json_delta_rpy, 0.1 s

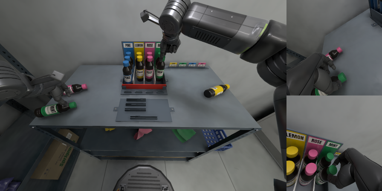R 623 -84 1056, 11 11 -99, 91 -42 5, 13, tips 16 26 124, 15 64 126, 7 45 62, -10 43 56, -22 42 51. L 406 349 967, 3 1 -100, -94 -33 -3, 21, tips 15 -21 124, 16 -72 125, 6 -43 74, -10 -40 66, -21 -39 59. Base. Head 2 40. Camera 142 4 1290, 67 2 -74, 3 -100 0

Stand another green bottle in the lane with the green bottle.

{"right": {"position": {"x": -0.2, "y": 0.1, "z": -1.8}, "grip": 0.00}}
